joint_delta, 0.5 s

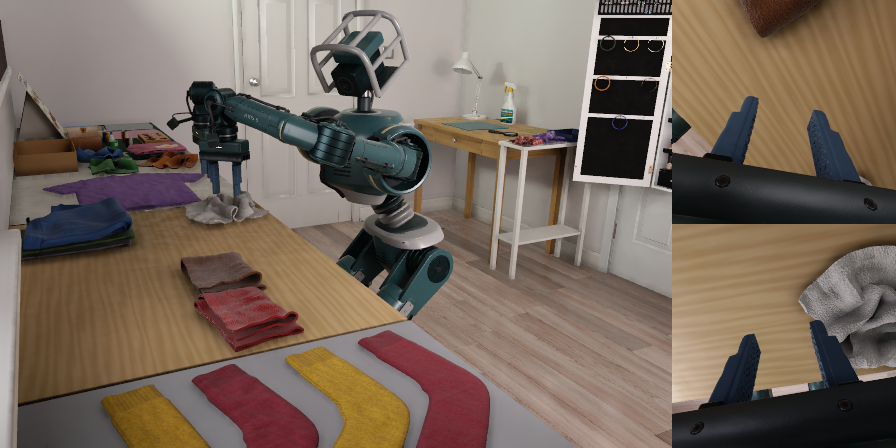R joints 107 26 -84 89 105 -103 66, 463 -88 969, 0 0 -100, -1 -100 0, 45. L joints 107 28 -86 86 104 -104 -77, 480 118 968, -1 2 -100, 68 -74 -2, 45. Torso joints 244. Base. Camera 928 1503 1337, -45 -84 -30, -88 47 1

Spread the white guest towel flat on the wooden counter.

R535643484705557521564500 L494376501452497520404501 T501 B500500500
